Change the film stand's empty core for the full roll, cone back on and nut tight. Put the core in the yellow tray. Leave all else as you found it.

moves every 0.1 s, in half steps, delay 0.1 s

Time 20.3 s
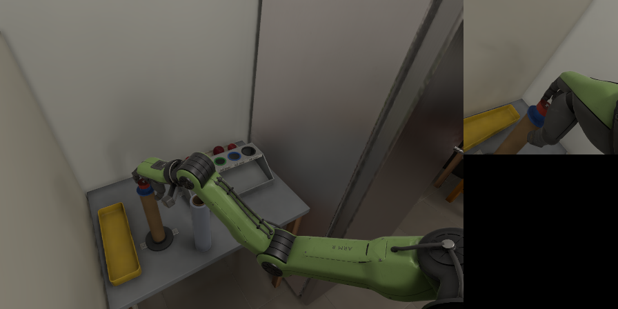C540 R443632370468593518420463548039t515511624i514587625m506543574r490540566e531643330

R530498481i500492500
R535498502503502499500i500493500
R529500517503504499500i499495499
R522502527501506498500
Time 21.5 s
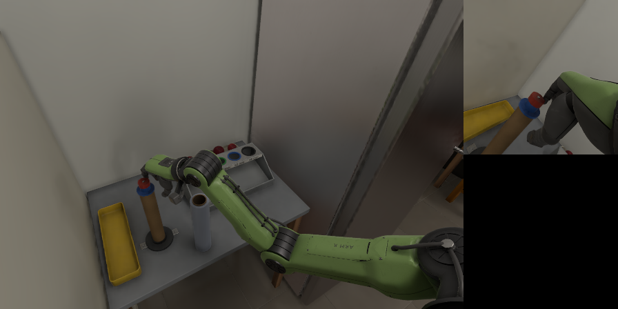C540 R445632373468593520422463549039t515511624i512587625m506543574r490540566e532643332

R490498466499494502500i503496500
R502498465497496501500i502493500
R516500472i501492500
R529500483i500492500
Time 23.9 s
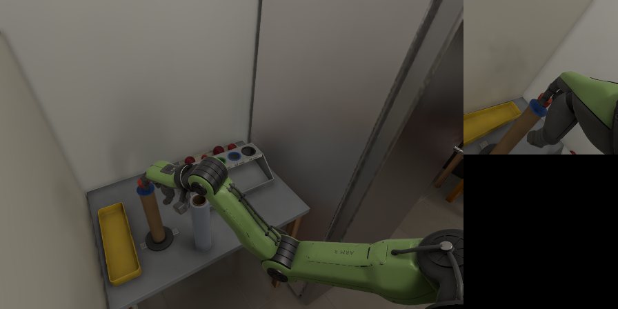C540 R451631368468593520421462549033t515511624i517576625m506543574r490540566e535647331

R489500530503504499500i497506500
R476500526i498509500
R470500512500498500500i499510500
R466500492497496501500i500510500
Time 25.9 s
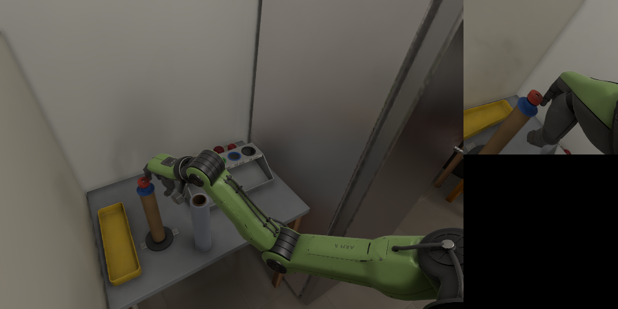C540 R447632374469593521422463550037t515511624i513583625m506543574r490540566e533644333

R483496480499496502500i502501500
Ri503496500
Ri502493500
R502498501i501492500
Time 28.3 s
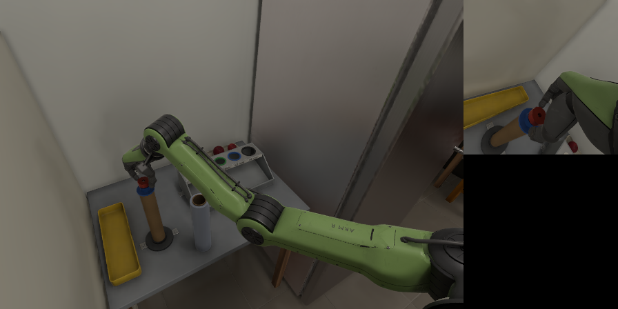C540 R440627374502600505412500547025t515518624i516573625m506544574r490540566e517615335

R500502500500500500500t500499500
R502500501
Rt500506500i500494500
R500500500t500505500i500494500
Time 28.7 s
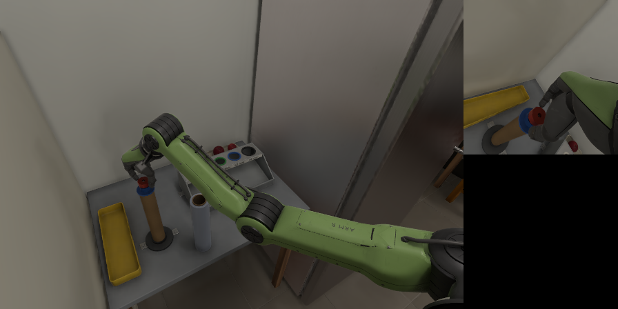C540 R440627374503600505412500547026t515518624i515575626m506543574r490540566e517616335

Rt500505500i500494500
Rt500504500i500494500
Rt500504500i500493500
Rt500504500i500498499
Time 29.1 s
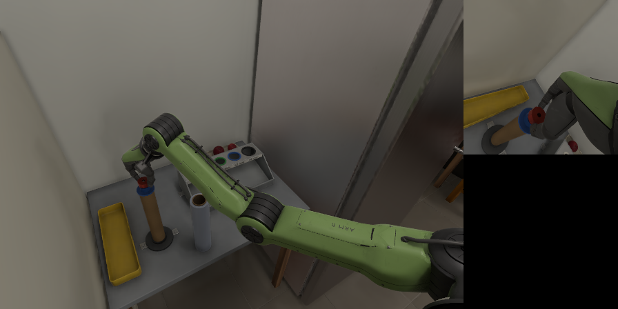C540 R440627374502600505412500547017t515524624i515569626m506543574r490540567e517616335

Rt500503499i501494498r500500499
Rt500507498i501490497m500500498r500500497
Rt501511497i502486496m500500497
Rm500500497r500500497
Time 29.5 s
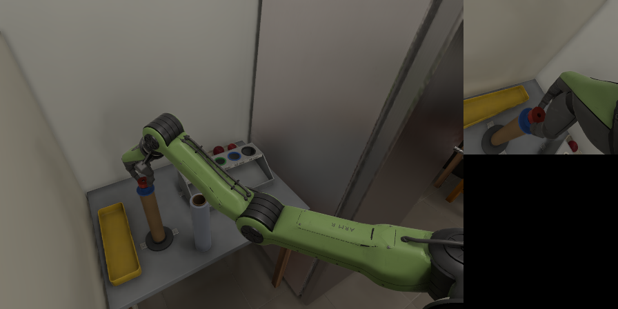C540 R440627374502600505412500547015t515525624i515568625m506543573r490540565e517616335

Ri502487497m500500497r500500497
R501498498503496499500m500500497r500500497
R501498498506490496500m500500497r500500497
R500500496512482495500
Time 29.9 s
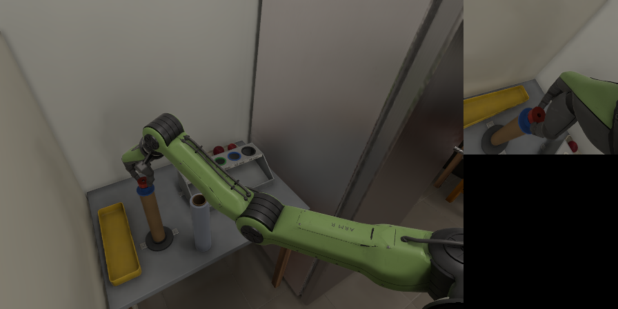C540 R440627374503600506411500545015t516526624i515567625m507544570r490540561e517615335

R500500496516478495500t500510498m500500497r500501497
R500500496519474494500
R500498496519472494500
R500498496521472495500m500500497r500501498
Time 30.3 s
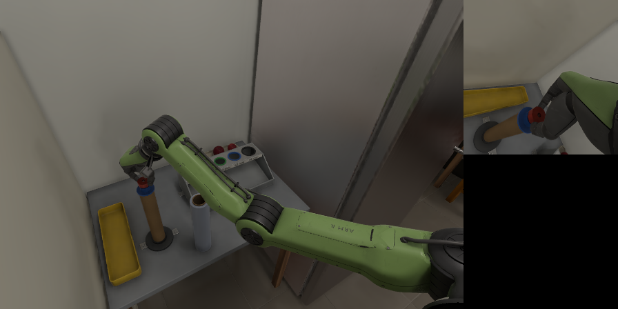C540 R440627374505598519404500528015t515526624i515567626m507544566r490541558e517617334

R503500495522472496500
R503500495521472497500
R502498496521476497500m500501498r500501499
R502494496516482499500
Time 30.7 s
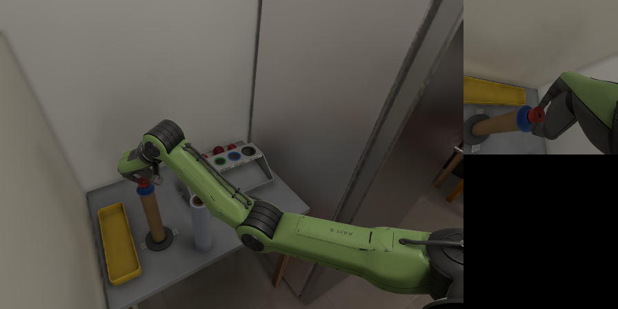C540 R440627374502594535400500508015t515526624i515567626m507544564r490542556e518621332

R502488496512488499500
R501472498507492499500
R500462491503496499500
R494468463500492500500
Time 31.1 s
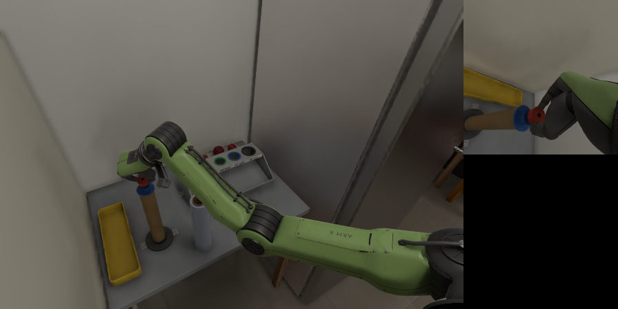C540 R440623373499590543400500499015t516525624i515567626m507545562r490543556e517620332

R490488436500486500500
R498526429500484500500
R512562437500488500500
R526584462498494499500
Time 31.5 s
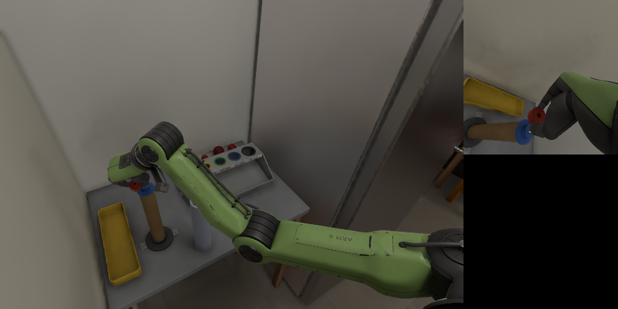C540 R439624361495590542401500489015t516525624i515567626m507545562r490543556e517628325

R536594482
R538598490500502500500
R538598495
R540598496501504498500
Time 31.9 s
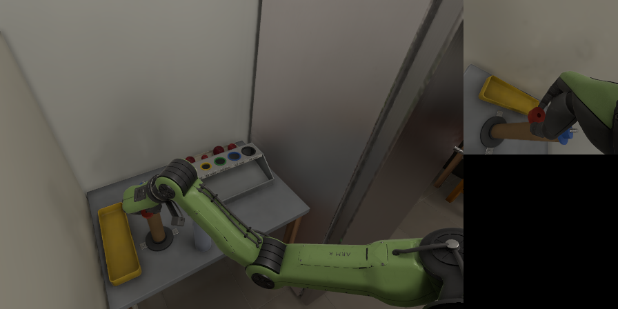C540 R446645356495591542401500488015t516525624i515567626m507545562r490543556e528645321

R539598497498504499500
R539598497500504500500
R539598497500504500500
R539598497500504500500
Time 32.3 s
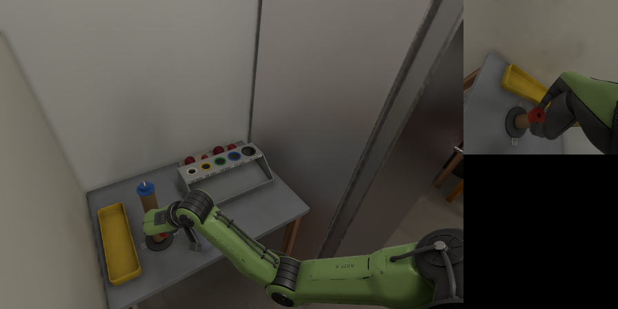C540 R455666356496591542400500491015t516525624i515567625m507545562r490543556e541659317

R538596497
R526592497500502500500
R516582499
R507564499
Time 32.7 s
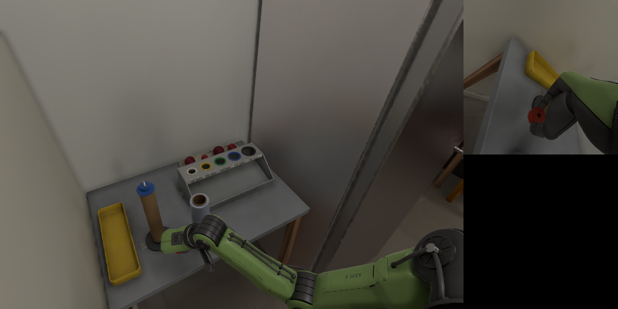C540 R462687355497591542400500493015t516525624i515567625m507545562r490543556e552666314

R503546499
R500528500
R498518499
hold
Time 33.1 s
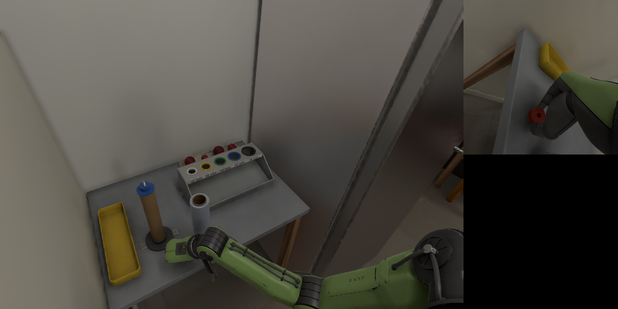C540 R462696355497591542400500493015t515525624i515567625m507545562r490543556e554667313

hold
R501502498i502489497
Rt501505499i501494499
Rt500499500i500501500
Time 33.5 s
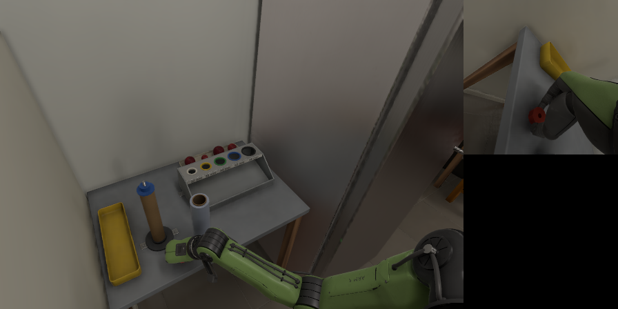C540 R462697355497591542400500493015t514525624i515567626m507545562r490543556e554667313

Rt500498500i500502500
Rt500497500i500503500
Rt500496500i500503500
Rt501494500i500507500m500499503r500499503
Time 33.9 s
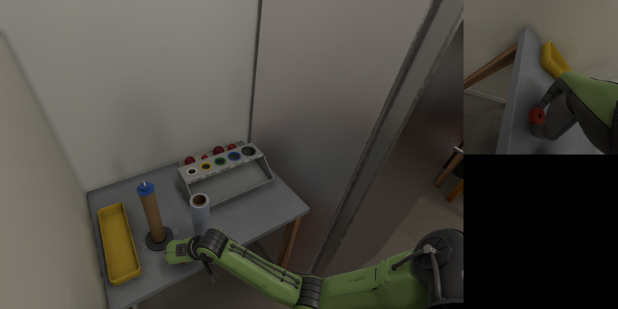C540 R462697355497591542400500493020t514523624i515570626m507545562r490543556e554667313

Rt501496500i500505500m500499506r500499505
Rm500500507r500499505
Rm500500506r500499506
Rm500500506r500499505
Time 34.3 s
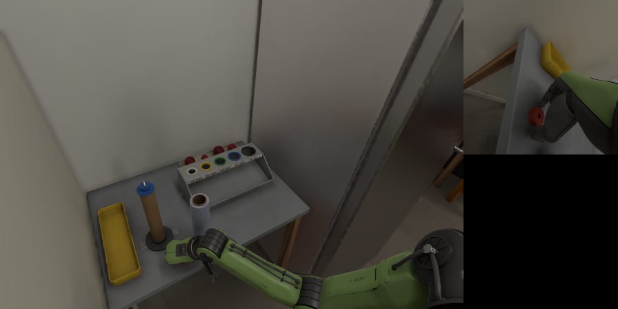C540 R462697355497591542400500493026t515518624i515575626m507544569r490542561e554667313

Rr500499504
hold
Rr500499501
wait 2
R501490498t500497500i500503500
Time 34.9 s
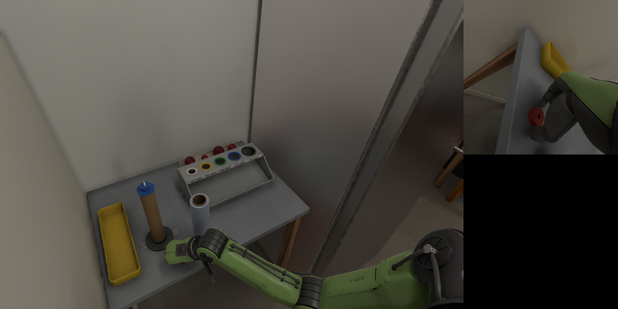C540 R462697355497591542400500493026t515518624i515575626m507544574r490540566e554667313

R500476496500498500500
R500452491498500499500
R501430489496504503500
R499412493490510506500
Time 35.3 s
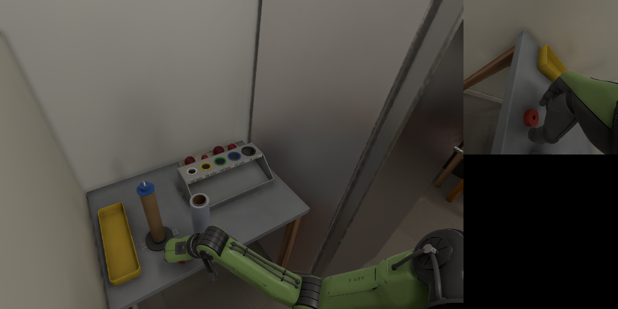C540 R463689354497591541400500493030t515515624i515578626m507544574r490540566e552666313

R501402498485520508500
R501394503481526511500
R501394503478528512500
R500394504478528512500
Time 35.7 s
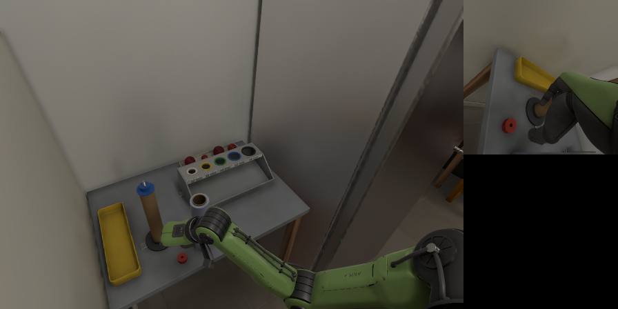C540 R463668353495595531401492509031t515515624i515578626m507544574r490540566e545661317

R500396504480528512500
R501396503480528512500
R501398503478528512500
R501400503480528512500
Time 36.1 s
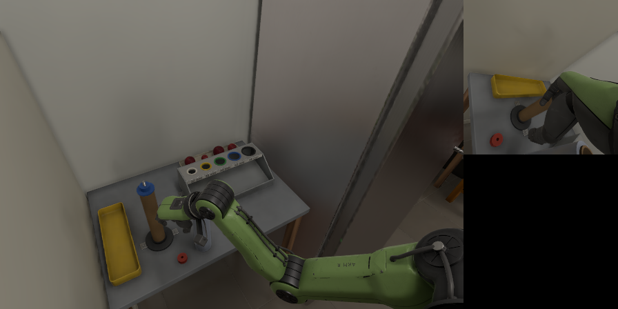C540 R463645353491598517406486532031t515515624i515578626m507544574r490540566e535652323

R503402504480526512500
R501404507480526512500
R494412512480528512500
R486426522480528512500
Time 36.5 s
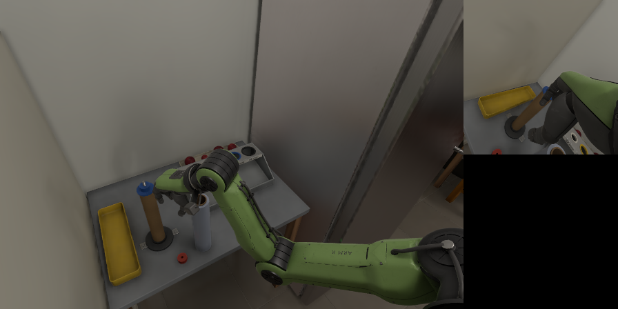C540 R462623354484599505417484553031t515515624i515578626m507544574r490540566e527640329

R480442530479528510500
R470456541479530510500
R461472554479530510500
R455488562482530509500
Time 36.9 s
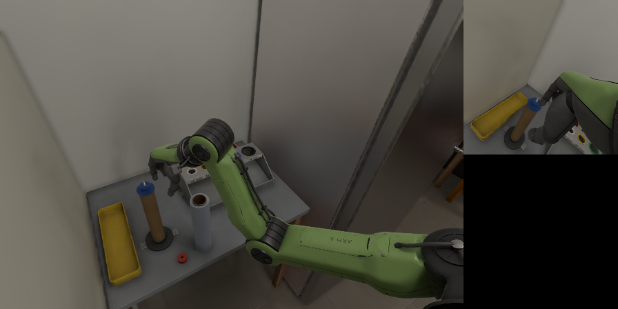C540 R457611361476597494432488572031t515515624i515578626m507544574r490540566e523628335

R453500566482528509500
R456518561482528509500
R463536551481528511500t500502500i500498500
R477552533484524510500
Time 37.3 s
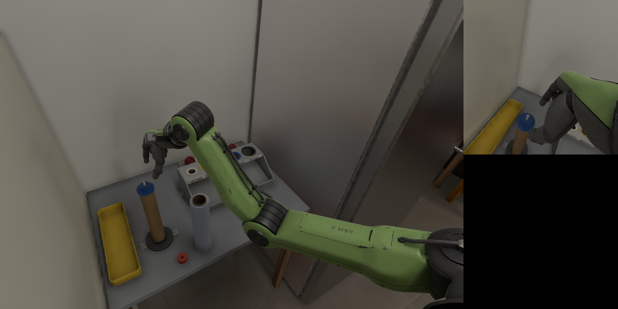C540 R447613374468594485450496586031t515515624i515578626m507544574r490540566e522622339

R487562512490514506500t501507500i501493499m500500499r500500499
R490562497496506504500t500504500i500496500m500500501r500500501
R486554493t500503500i500496500m499500500r500501500
R484544492499498502500t500507499i500493499m500500498r500501498
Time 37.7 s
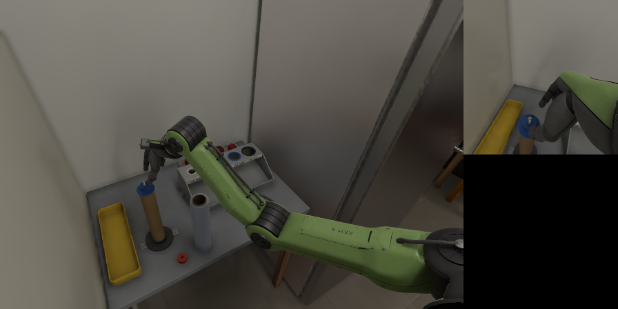C540 R443625376462591482458500591023t515520624i515573625m507544574r490540566e525629337

R486536493t500500501i500501500m500500501r500500501
R491524495500498500500t500499500m500500501r500500501
hold
hold
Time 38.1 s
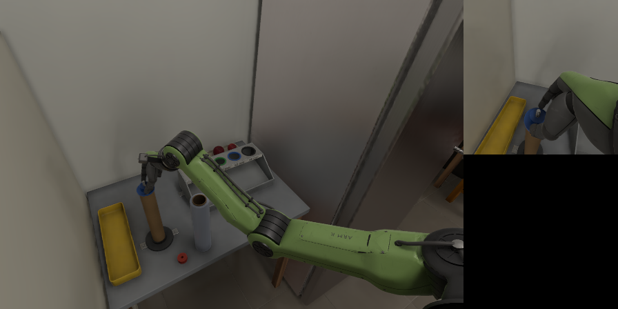C540 R440632375462591481457501590022t515521624i515573625m506544574r490540566e525631336

hold
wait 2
Rt500505500i500495500
hold
Ri500495500
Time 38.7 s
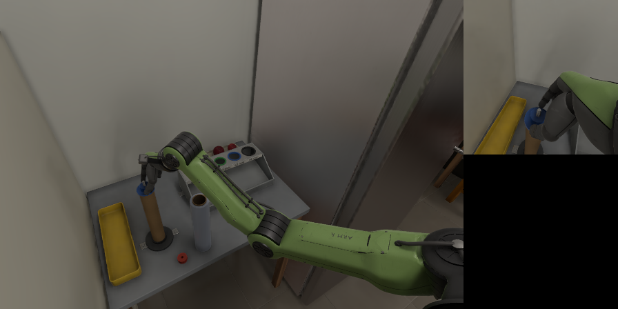C540 R440632375462591482457500590018t515524624i515570626m506544574r490541566e525631336

Rt500504500i500495500
Ri500495500
Rt500503500i500494500
Ri500496499
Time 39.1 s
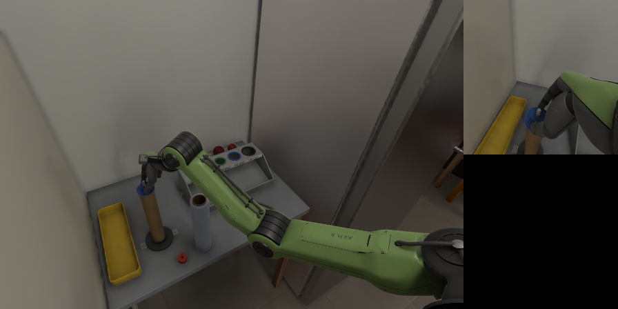C540 R440632375462591482457500590014t515526624i515567626m506544574r490541566e525631336

Rt501507498i501493497m500500498r500500498
Rt501512497i501489496m500500497r500500497
Rt501511497m500500497
R500498500t501511497m500500497r500500497
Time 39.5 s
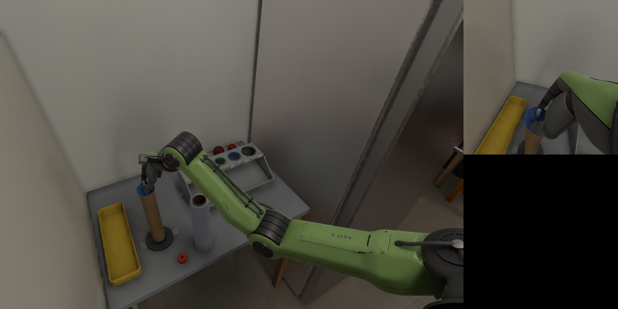C540 R440632375462591482457500590012t515527624i515565625m506544572r490541564e525631336

R500486500m500500497r500500497
R500472500m500500497
R501466498m500500497r500500497
R501466498
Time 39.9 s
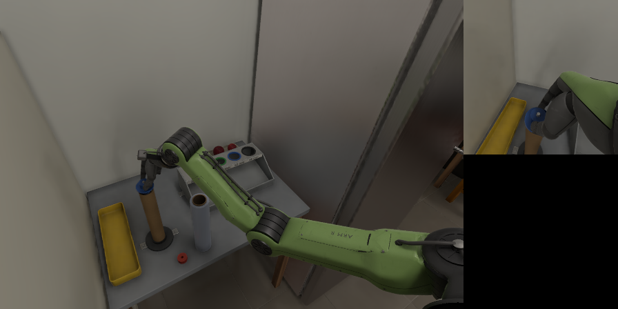C540 R440627375462591481457501590012t515527624i515565625m506544568r490541560e524628336

R500464500502498501500m500500497r500501497
R500464500
R500464500m500500497r500501498
R500464496
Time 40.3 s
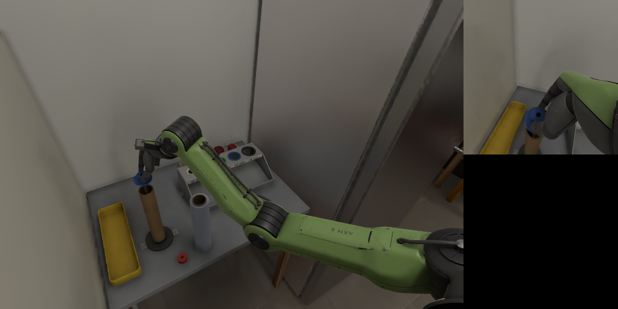C540 R440620375462591482456500590012t515527624i515565625m506544565r490542557e522623337

R504462479500496500500
R510466458500492500500m500501499r500501499
R517480430500488500500
R521500410500484500500
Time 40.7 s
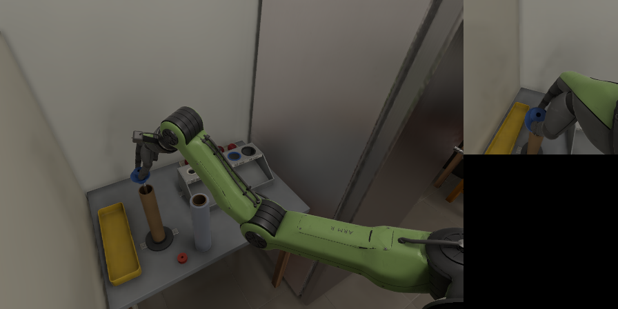C540 R442613366463591480451500587013t515527624i515565625m506545563r490543556e520623334

R520526407501480498500
R516550419499482497500
R511576443498488499500
R506594465498492499500
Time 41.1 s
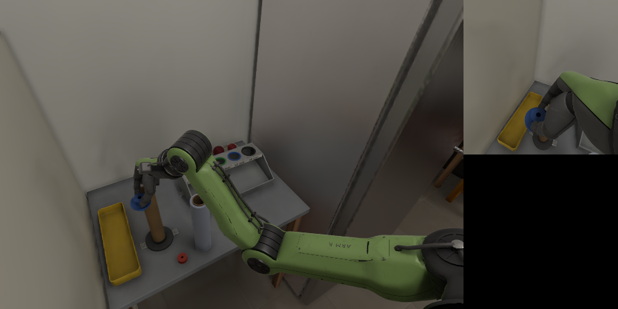C540 R446621350466591476442500581013t515527624i515565625m506545563r490543556e521632327

R502604483
R499604493
R499604497
R500604500
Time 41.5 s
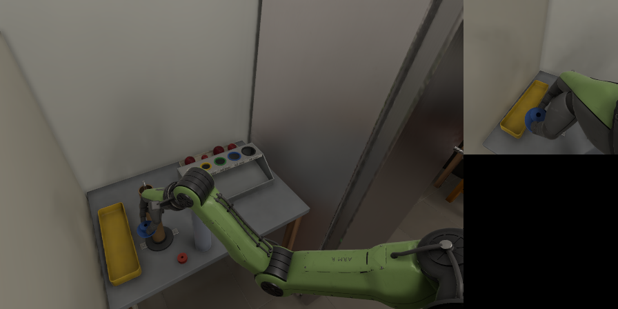C540 R447646347467591474440500580013t515527624i515565625m506545563r490543556e531649320

R502604501
R502604501
R500604500
R500602500t500510498
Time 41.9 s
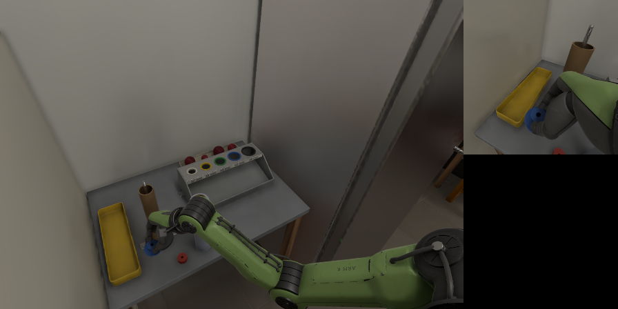C540 R447669347467591474440501580013t515527624i515565625m506545563r490543556e540658317

R500592500
R502580501
R502560501
R500540500
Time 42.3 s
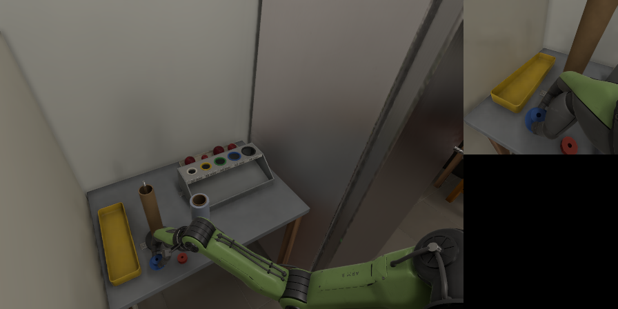C540 R447687347467591474440501580013t514527624i515565625m506545563r490543556e545662314

R500526500
R500516500
R502508501
R502502501502500501500
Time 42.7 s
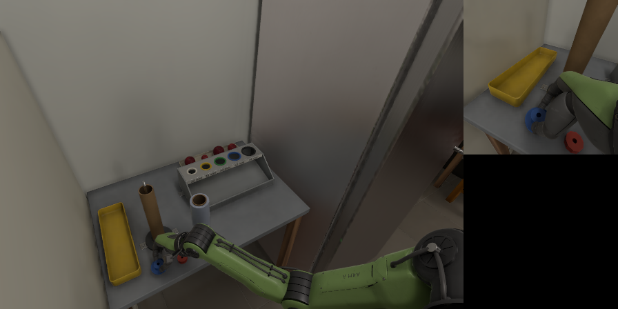C540 R447691347467591474440501580013t514527624i515565625m506545563r490543556e546663314

R500498500
hold
hold
hold
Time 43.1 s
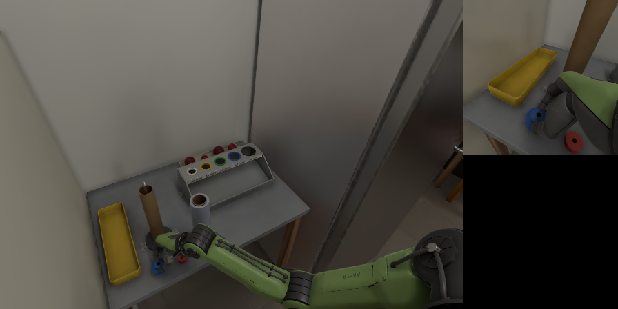C540 R447691347466591475439500580013t514527624i515565625m506545563r490543556e546663314

R498498499500500500500
hold
Rt503511498i502490498
hold
hold
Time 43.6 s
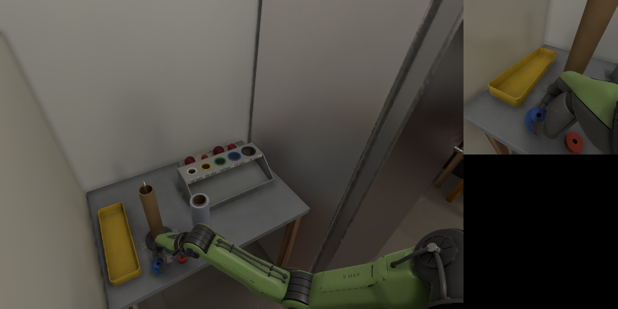C540 R446691347466591474439500580013t514528624i515566625m506545563r490543556e546663314

Rt501510497
Rt500504499i500495499
Rt500499500i499500500
Rt500498500i500502500
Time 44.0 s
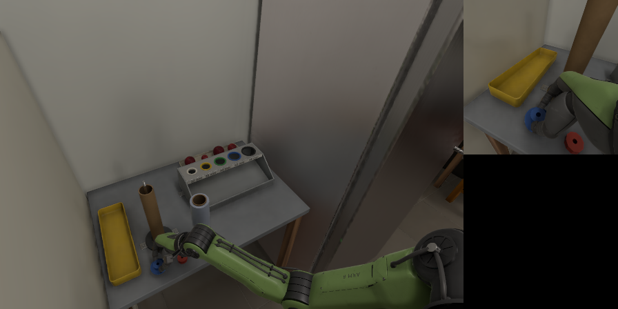C540 R446691347466591474439500580013t514527624i515566626m506545563r490543556e546663314

Rt500497500i500503500
Rt500497500i500504500
Rt500494500i500506500m500499503r500499503
Rt501495500m500499507r500498506
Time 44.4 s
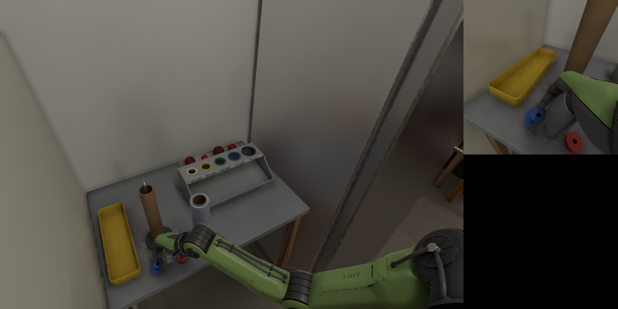C540 R446691347466591474439500580018t514524624i515570626m506545563r490543556e546663314

Rm500498507r500497507
Rm500500506r500499506
Rm500500505r500500504
hold
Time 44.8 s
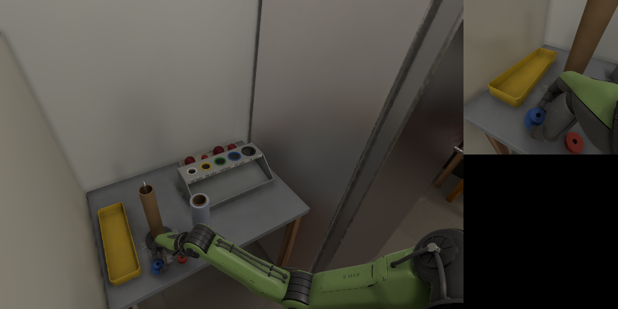C540 R446691347466591474439500580024t515520624i515574626m506543570r490540563e546663314

hold
R504486502t500496500i500504500r500500501
R505468503500502500500
R508446506500504500500
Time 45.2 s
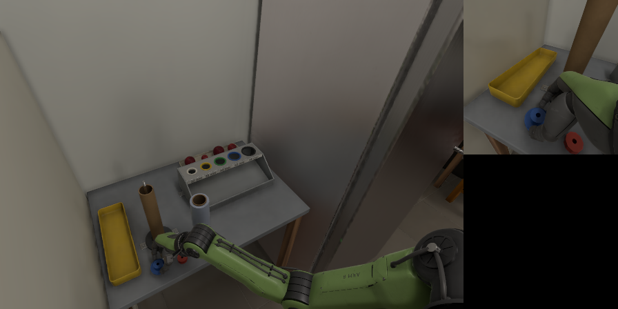C540 R447689347466591475440500580027t515518624i515576626m506543574r490541566e546663314

R509428509500504500500t500497500i500503500
R504412509499506502500t500490500i500510500
R499402506497506501500i500509500
R496398504495506502500
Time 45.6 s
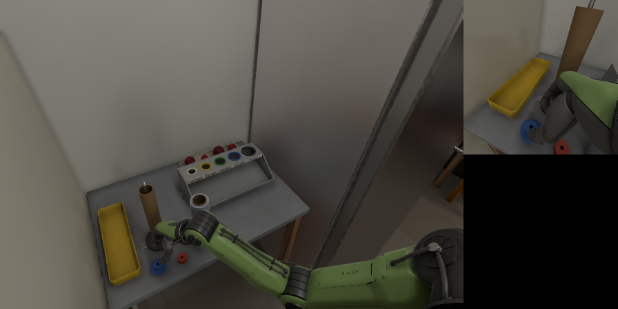C540 R448672349464590475443500582037t515511624i515584626m506543574r490541566e542659318

R494396504496506503500
R497396501496506504500
R503398499494508504500
R506410496495506502500
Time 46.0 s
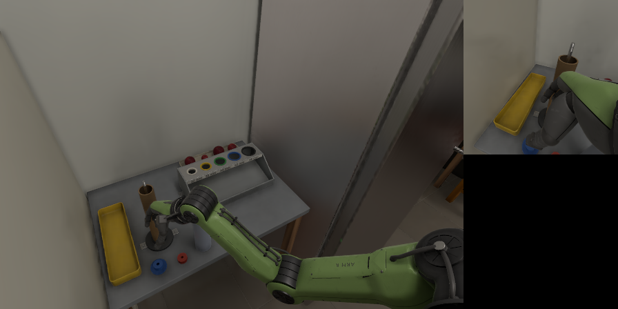C540 R447649350461588474447501585044t515506624i515587626m506543574r490541566e534651321

R506424496496504503500
R506444496496504503500
R505464498
R503484499
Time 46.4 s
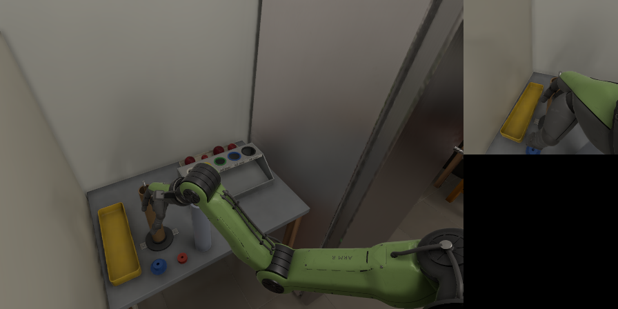C540 R449635349458587473450503587044t515506624i515587626m506543574r490541566e530646323

hold
hold
Rt500499500i500501500m500500501
Rt500495501i502506501m499501512
Rt500489501i505513500m498512533
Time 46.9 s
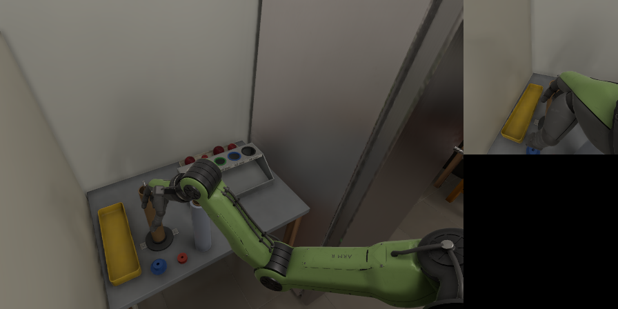C540 R449633349458587473450503587046t515505624i515589626m506543577r490541566e529645323

Rt500485499i506513499m499542547
Rt500487498i507512498m500555538
hold
Rm502528502
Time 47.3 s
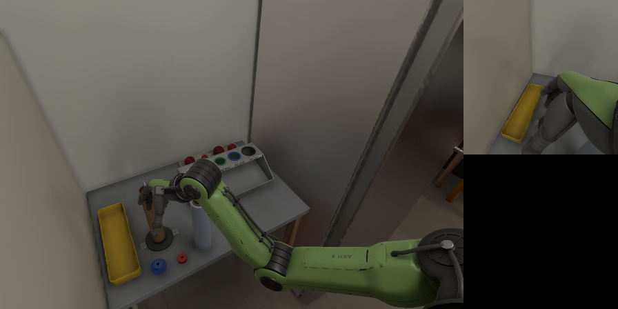C540 R449633349458587473450503587096t515489623i523605624m505594626r490541566e529645323

R500498500
hold
R505494503499502502500t500508501i500492501m500489500
R514486512499506502500t500511501i500488501
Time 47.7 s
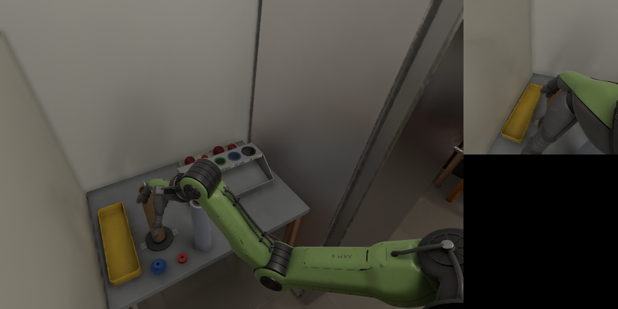C540 R449632349458587473451503587096t515490623i524604625m507603625r490541566e529645324

R527472522500512504500t500515501i500487501m500488500
R538456535501518507500t500511500i500489500
R543460548501522507500t500506500i500496500m500495500
R540476567501528507500t500503500i500497500m500495500
